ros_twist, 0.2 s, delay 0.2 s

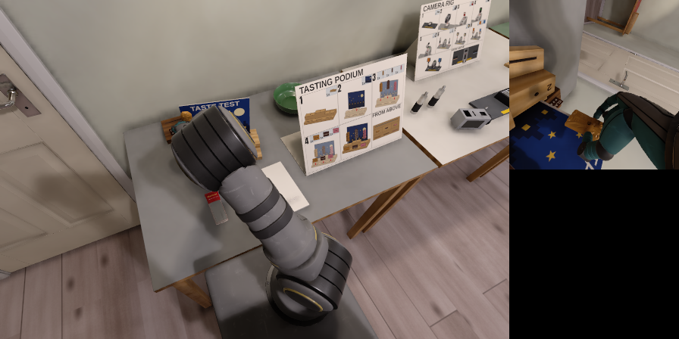R 607 104 161, 89 -19 -42, 21 98 0, 17, tips 14 18 91, 14 58 92, 5 38 52. Base. Head -23 55. Camera 6 131 722, 52 -22 -82, -39 -92 0

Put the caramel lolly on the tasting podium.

twist: {linear: {x: -0.001, y: -0.003, z: 0.001}, angular: {x: 0.01, y: 0.13, z: 0.00}}
gripper: {position: 0.002}
thumb: {thumb_x: 0.000, thumb_y: 0.000, thumb_z: 0.000}
index: {index_x: 0.000, index_y: 0.000, index_z: 0.000}
middle: {middle_x: 0.000, middle_y: 0.000, middle_z: 0.000}
cmd_vel: {linear: {x: 0.000, y: 0.000}, angular: {z: 0.00}}
head: {pan: 0.00, tilt: 0.00}
